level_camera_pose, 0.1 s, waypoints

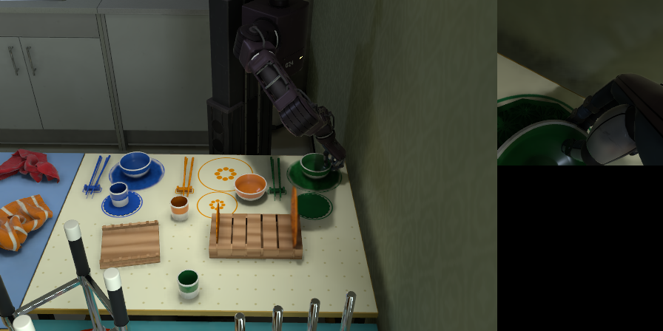R 288 1127 1474, -21 98 7, 94 22 -26, 11, tips 12 26 104, 20 49 107, 5 50 105, -8 36 48, -18 35 44. Base. Camera 1177, 0 61 79, 100 -1 0
R572782619479598507594522474011t500500500i500500500m500500500r500500500l500500500 B500500500

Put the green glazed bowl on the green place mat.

R572779618479598507594522474030t500492500i499514497m500509500r500499502l500500502
